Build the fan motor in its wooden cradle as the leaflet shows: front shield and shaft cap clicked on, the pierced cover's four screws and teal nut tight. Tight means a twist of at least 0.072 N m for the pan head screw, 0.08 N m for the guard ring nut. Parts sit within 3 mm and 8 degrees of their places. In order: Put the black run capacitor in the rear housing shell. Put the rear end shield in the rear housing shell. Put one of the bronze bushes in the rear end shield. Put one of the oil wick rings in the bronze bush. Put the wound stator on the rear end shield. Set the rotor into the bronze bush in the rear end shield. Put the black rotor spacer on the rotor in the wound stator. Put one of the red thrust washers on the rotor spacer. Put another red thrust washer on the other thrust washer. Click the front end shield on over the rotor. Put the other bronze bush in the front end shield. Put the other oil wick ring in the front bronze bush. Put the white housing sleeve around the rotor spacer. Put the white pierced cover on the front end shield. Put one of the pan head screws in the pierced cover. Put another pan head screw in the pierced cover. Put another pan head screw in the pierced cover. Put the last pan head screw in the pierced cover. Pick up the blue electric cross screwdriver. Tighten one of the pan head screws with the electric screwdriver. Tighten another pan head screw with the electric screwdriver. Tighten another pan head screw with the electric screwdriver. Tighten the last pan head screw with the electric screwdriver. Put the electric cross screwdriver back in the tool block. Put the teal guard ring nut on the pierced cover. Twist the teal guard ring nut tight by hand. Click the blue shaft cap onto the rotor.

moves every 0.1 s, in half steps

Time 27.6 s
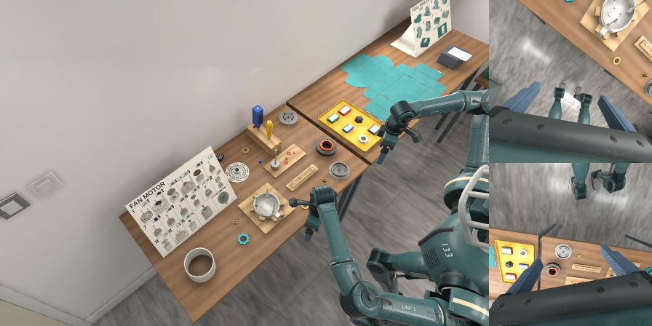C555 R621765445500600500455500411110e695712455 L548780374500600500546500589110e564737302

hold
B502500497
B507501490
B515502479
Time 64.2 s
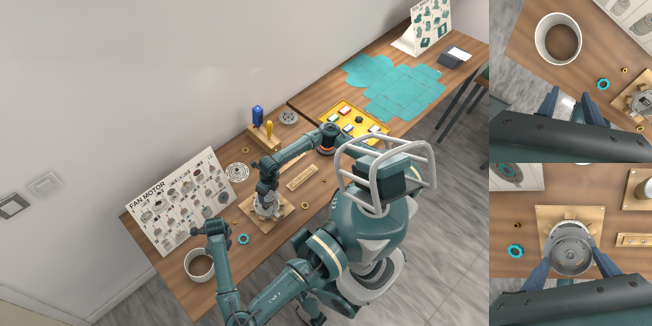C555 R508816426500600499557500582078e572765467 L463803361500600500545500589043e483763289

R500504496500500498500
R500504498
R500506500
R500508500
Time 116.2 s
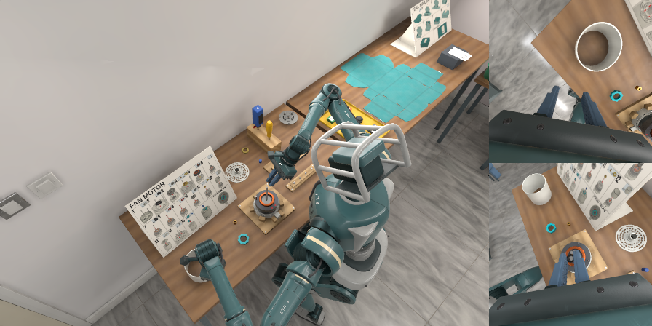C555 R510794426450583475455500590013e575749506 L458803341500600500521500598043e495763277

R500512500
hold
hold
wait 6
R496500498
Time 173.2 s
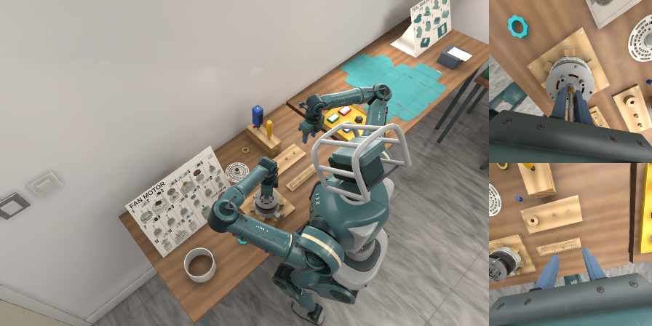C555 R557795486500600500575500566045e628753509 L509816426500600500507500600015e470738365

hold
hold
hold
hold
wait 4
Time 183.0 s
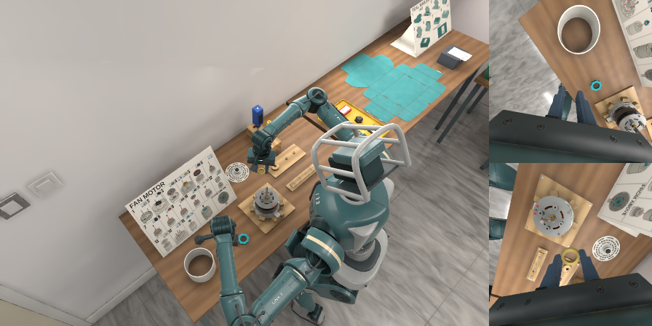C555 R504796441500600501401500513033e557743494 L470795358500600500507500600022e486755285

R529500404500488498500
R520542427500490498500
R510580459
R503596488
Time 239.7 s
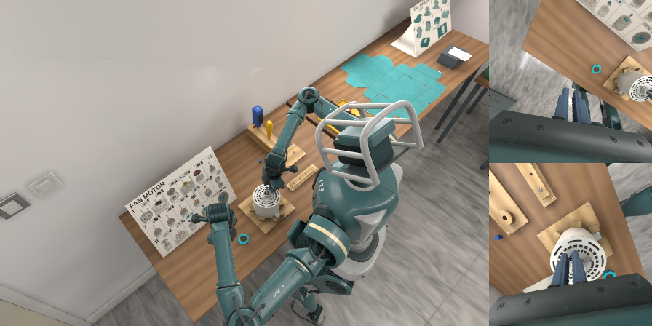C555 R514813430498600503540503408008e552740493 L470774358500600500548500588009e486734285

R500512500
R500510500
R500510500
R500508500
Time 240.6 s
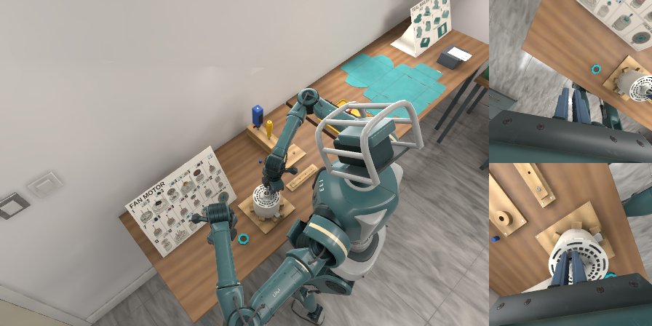C555 R514815430498600503540503408008e551742492 L470774358500600500548500588009e486734285

hold
hold
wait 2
R502482500
R504464504500502500509
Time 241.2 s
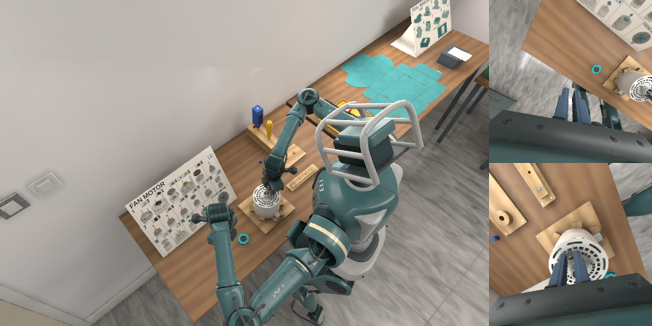C555 R514814430499600503540503408014e551741493 L470774358500600500548500588009e486734285

R521456521498512500500
R542466540498528500500
R566496560498544498500
R578528572498556498500
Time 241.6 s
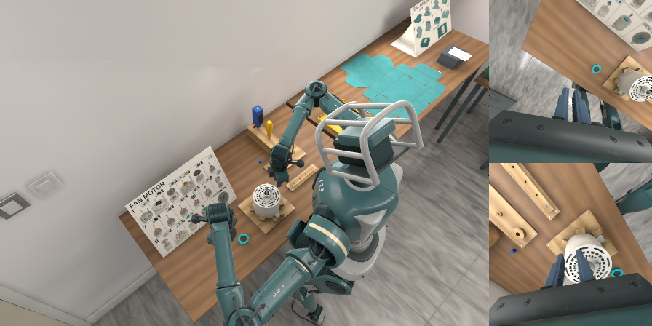C555 R522808438499600502522502402023e561738500 L470774358500600500548500588009e486734285

R580550572498560498500
R574560568498560498500
R563570559498554500500
R549572545500544500500
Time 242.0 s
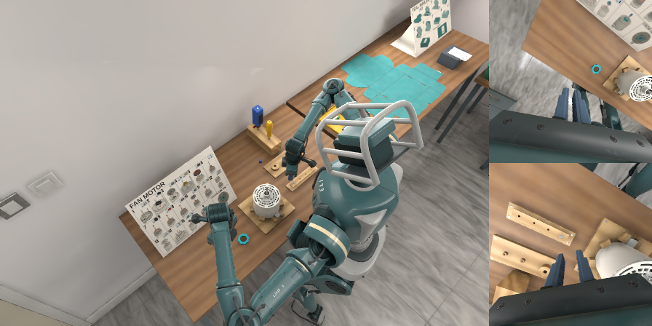C555 R537820452500600500480500402023e582745510 L470774358500600500548500588009e486734285

R529562524500526500500
R511544509500510500500e508518500
R500524502500502500500e496506498
hold
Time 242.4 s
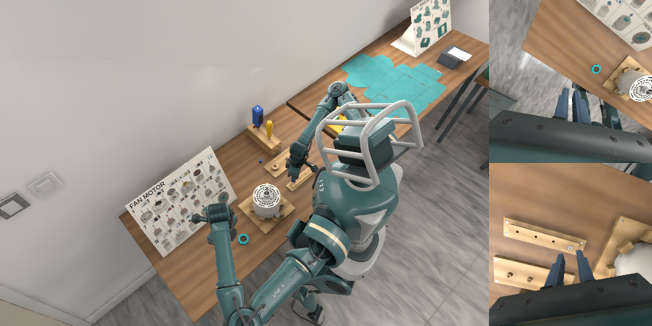C555 R541830455500600500468500405023e587750510 L470774358500600500548500588009e486734285

hold
hold
hold
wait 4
R500518500
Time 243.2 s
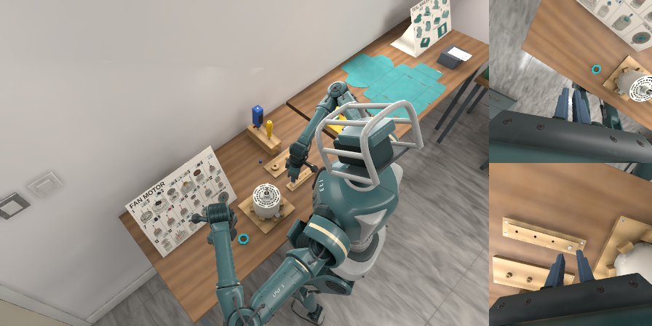C555 R541831455500600500468500405023e586750510 L470774358500600500548500588009e486734285

R500534500
R500540500
R500534500
R500522500
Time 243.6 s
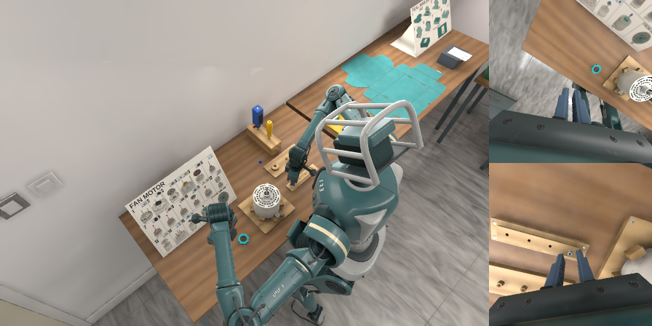C555 R541838455500600500468500405023e585754510 L470774358500600500548500588009e486734285

R500512500
hold
hold
R500500500500500500477
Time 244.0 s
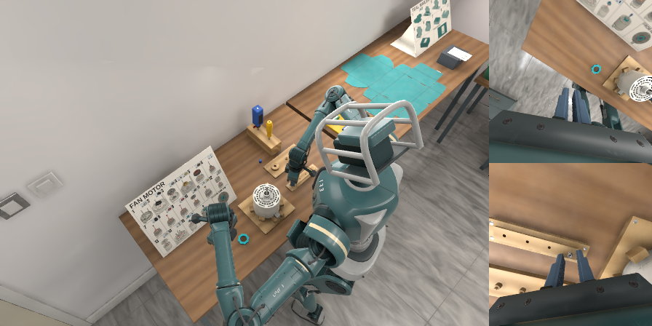C555 R541839455500600500468500405022e585755509 L470774358500600500548500588009e486734285

hold
hold
hold
hold
hold
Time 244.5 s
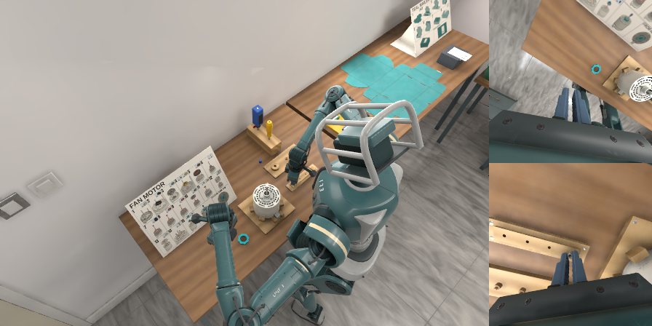C555 R541839455500600500468500405008e585755509 L470774358500600500548500588009e486734285

R500480500
R500458500500502500500
R496430496500508500500
R490408493500514500500
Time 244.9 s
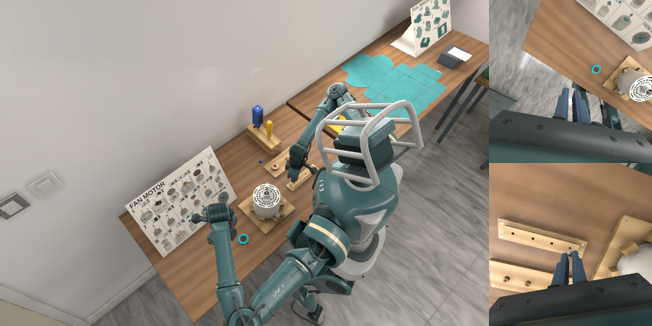C555 R541831455500600500465500406008e586751510 L470774358500600500548500588009e486734285

R479394485500520498500
R467390478500524498500e466446494
R448398467500528500500e443446483 Le500500500
R433408456500530500500e424452472
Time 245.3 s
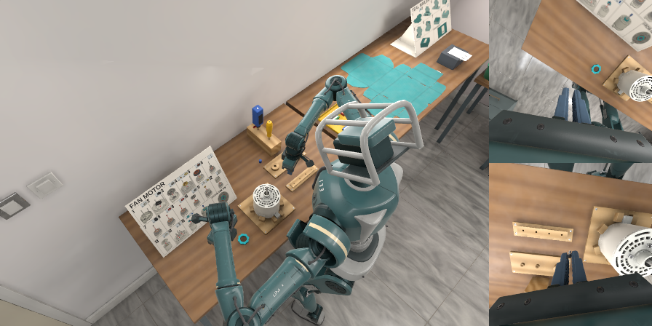C555 R534809451500600500450500413008e580740509 L470774358500600500548500588009e486734285

R419428448500530500500e410464459
R409450443500530500500e407474453
R400478438500528500500e403488441
R402504437498524500500
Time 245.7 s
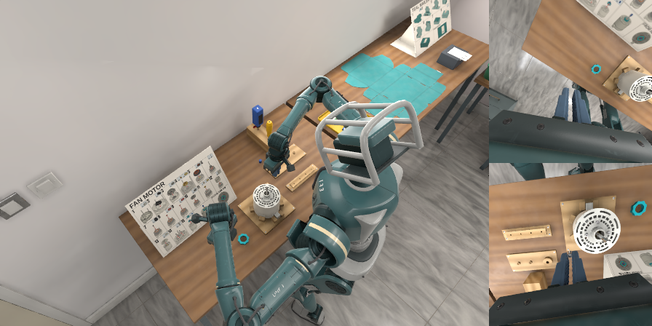C555 R515798439501600501433501426008e560734499 L470774358500600500548500588009e485734285

R421540450500520502500
R446564467500516502500
R473564483
R490550497
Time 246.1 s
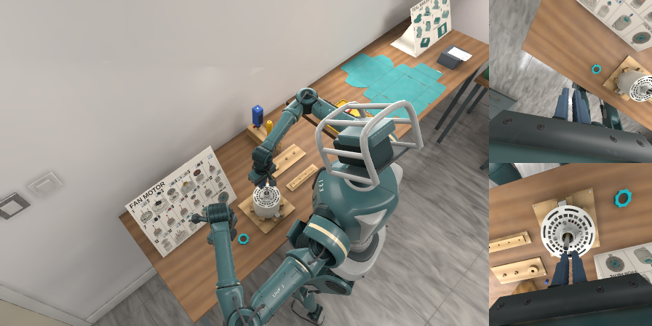C555 R503808431501600500424501434008e549740490 L470774358500600500548500588009e486734285

R500530502500500502500
hold
hold
R500500500
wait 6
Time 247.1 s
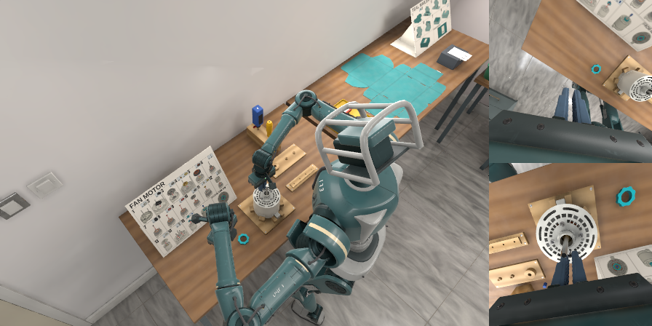C555 R503811431500600500424500434008e549742490 L470774358500600500548500588009e486734285

R500504500
R500508500500500502500
R500510500
R500510502
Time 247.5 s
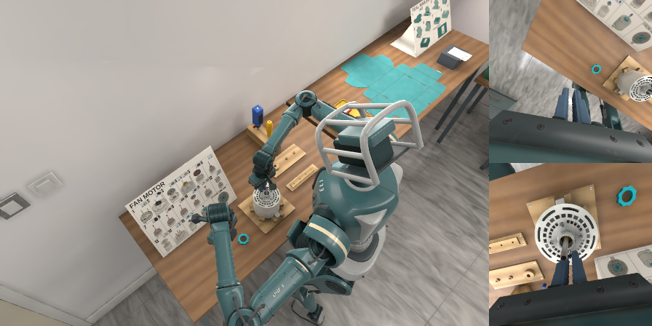C555 R503813431499600500425499434008e549743490 L470774358500600500548500588009e486734285

R500510502
R500512500
R500512500
R498510500
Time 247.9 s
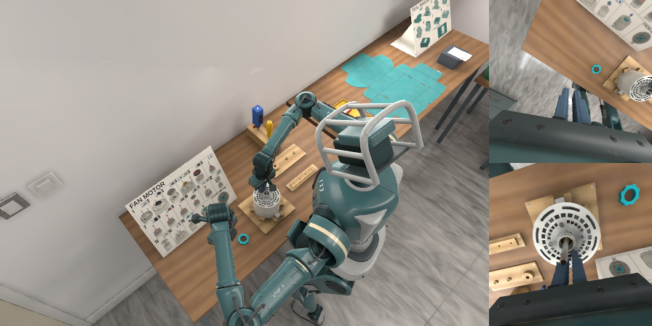C555 R503815431499600500424500434008e549744490 L470774358500600500548500588009e486734285

hold
hold
R500500500502500500510
R500500500502500500506
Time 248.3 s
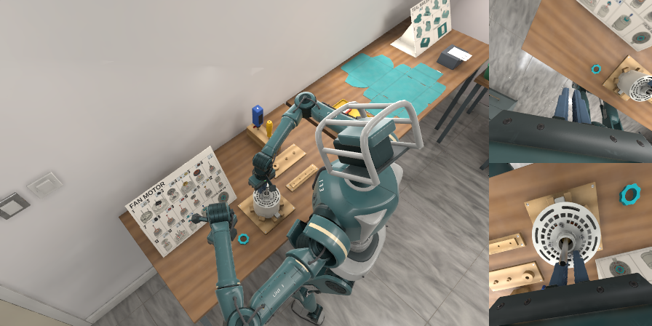C555 R503816431499600501425500434016e549744490 L470774358500600500548500588009e486734285

R500500500500500500500
R500500500
hold
hold
R500480500
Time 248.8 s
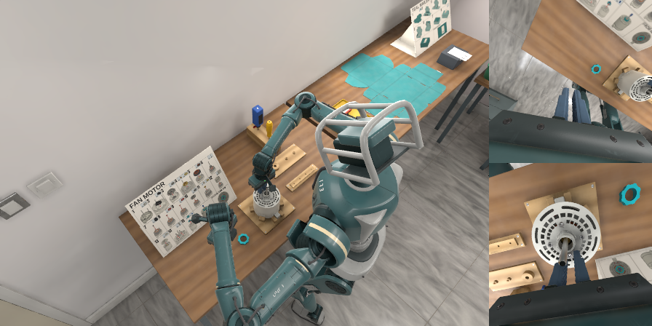C555 R503816431499600501424500434014e549744490 L470774358500600500548500588009e486734285

R500458504500502500540
R500438532500514500540
R500430564500526500540
R497432594500538500540
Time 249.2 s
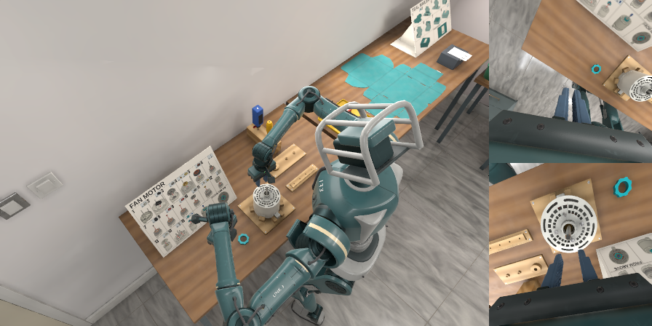C555 R503804438499600501419500442034e553738494 L470774358500600500548500588009e486734285

R496440610500548500532
R497448618500556500500
R497450620498560500500
R497454620498562498500e556478529
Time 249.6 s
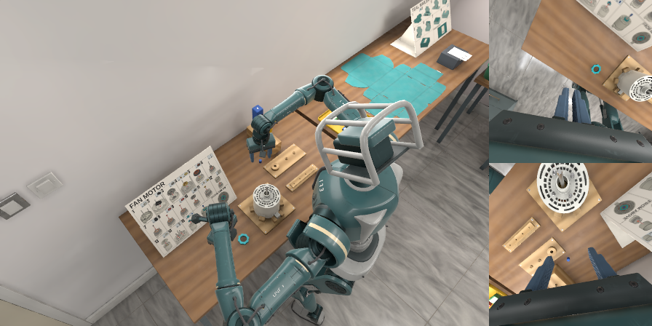C555 R502793462499600500403499477066e566733503 L470774358500600500548500588009e486734285

R497456622500564498500e547478521
R497460624500564500500e539480516
R497462624500564500500
R497464624500564500500
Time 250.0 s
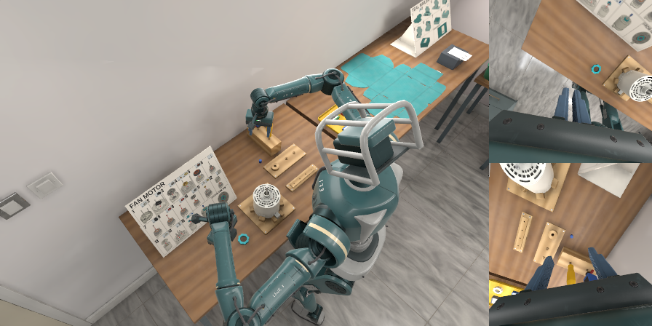C555 R501784488500600500403500524066e575729506 L470774358500600500548500588009e486734285

R495464624500562500500
R495468626500558500500
R495472626502554500500
R497484620502546500500
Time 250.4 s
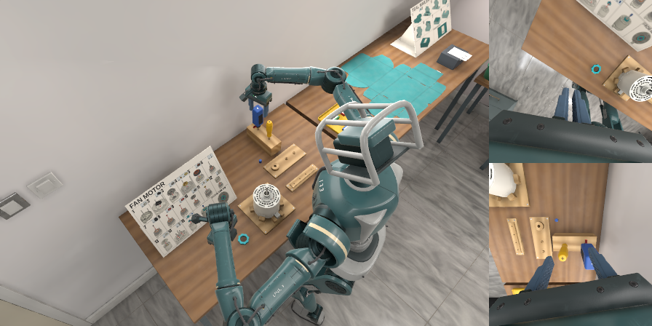C555 R501777515500600499422501563066e576728506 L470774358500600500548500588009e486734285

R496496606502536500500
R498516570502522500500
R498530532502510500500
R496526506
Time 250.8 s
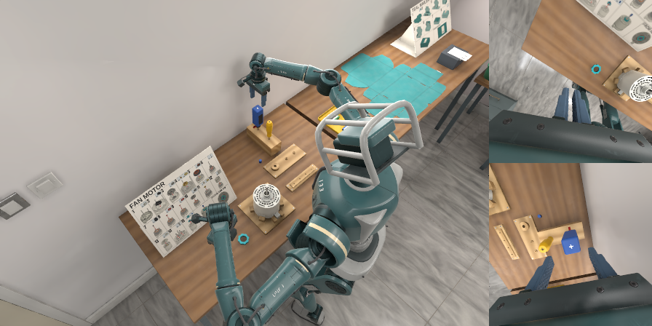C555 R500778530500600499435501576066e571730505 L470774358500600500548500588009e486734285

hold
hold
R500500500
hold
hold
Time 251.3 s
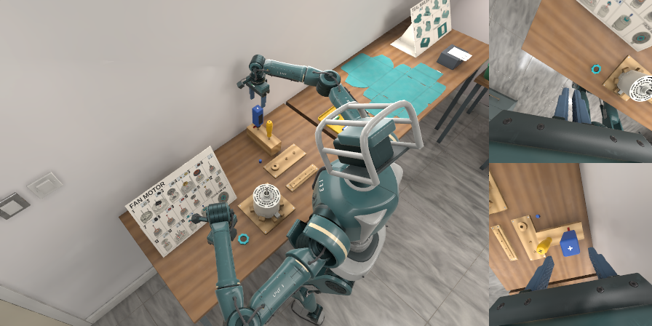C555 R500781530500600500435500576066e571730505 L470774358500600500548500588009e486734285

hold
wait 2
R500522500
R500548500500500498500
R502570500
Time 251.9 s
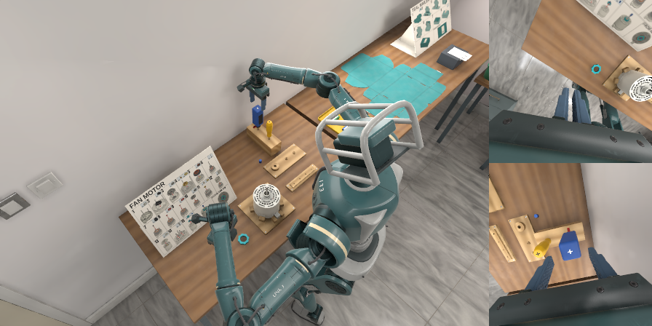C555 R500787530501600500435501576066e571732505 L470774358500600500548500588009e486734285

R500578500502500498500
R502584500
R500584500
R500572500
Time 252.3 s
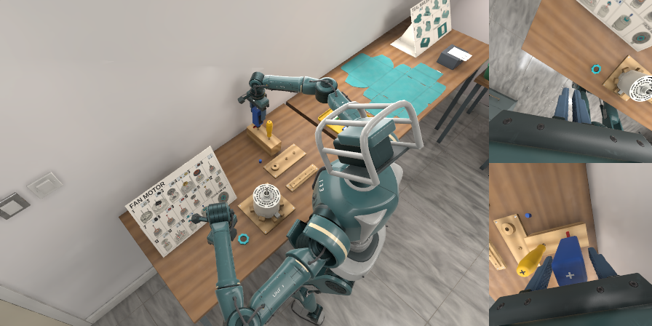C555 R500802530502600501435501576066e571740505 L470774358500600500548500588009e486734285

R500556500
R500530500
hold
hold
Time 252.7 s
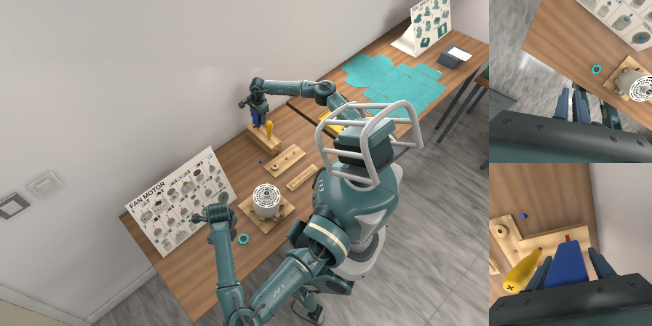C555 R500810530502600501435501576066e570744505 L470774358500600500548500588009e486734285

R500500500500500500460
R500500502500500500460
R500500500500500500460
R500500500500500500460
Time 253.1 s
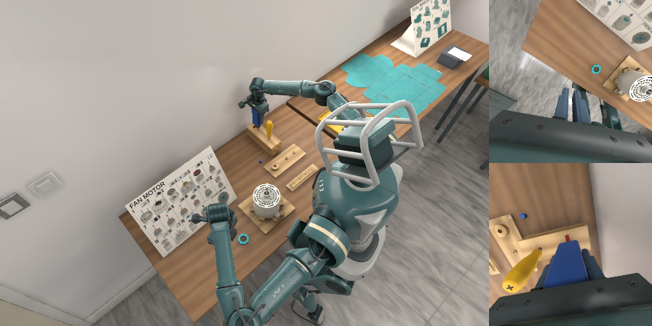C555 R500810530502600501435501576042e570744505 L470774358500600500548500588009e486734285

R502500500500500500460
R500500500500500500490
R500500500500500500490
R500500500500500500490
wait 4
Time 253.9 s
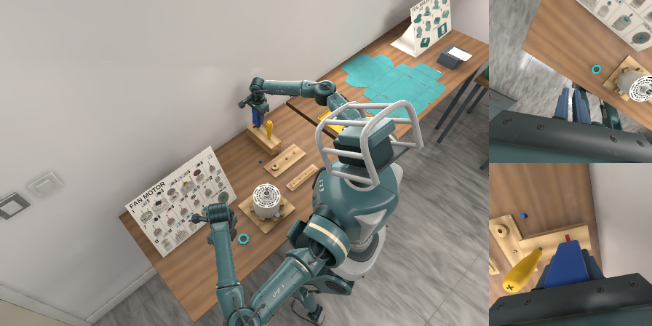C555 R501810530502600500435501576042e570744505 L470774358500600500548500588009e486734285

R500478500
R500454500
R498432500
R498424498
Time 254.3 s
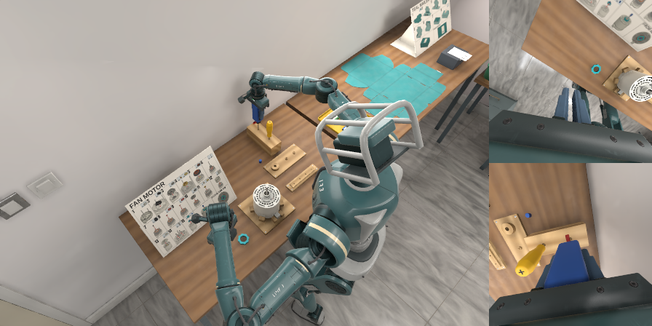C555 R500800530502600500435501576042e571740506 L470774358500600500548500588009e486734285

R498422494
R499424486e506456498
R502422456e516458503
R504424426e524460505
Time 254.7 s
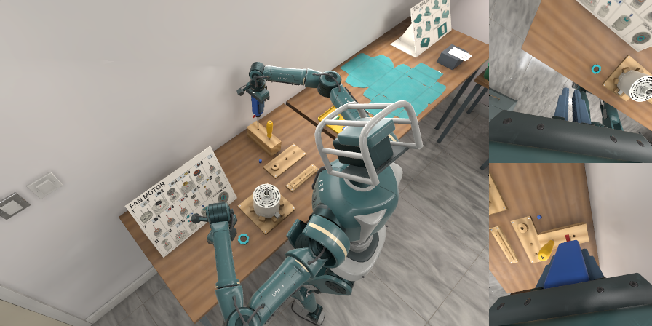C555 R500786526502600501435501576042e573732506 L470774358500600500548500588009e485734285

R504436402
R504452388498500500500
R503462382
R505468378
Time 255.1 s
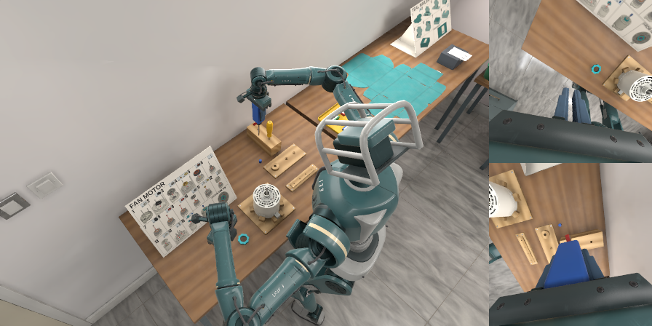C555 R501775501501600501435500576042e576726506 L470774358501600500548500588009e485734285

R505474374
R503478374
R503484374
R503486374
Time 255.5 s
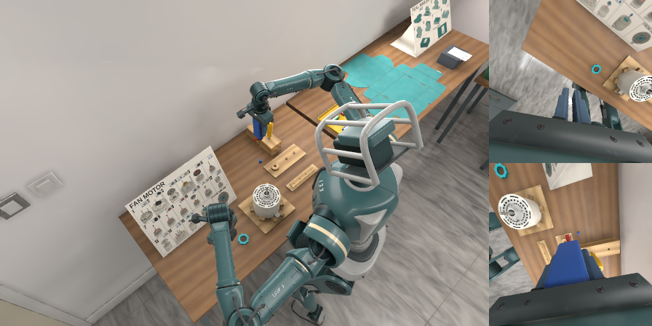C555 R502771475501600501435500576042e573723504 L470774358500600500548500588009e485734285

R505490374e460478474
R505494376e458478470
R503498376e452482465
R503504376e445486457
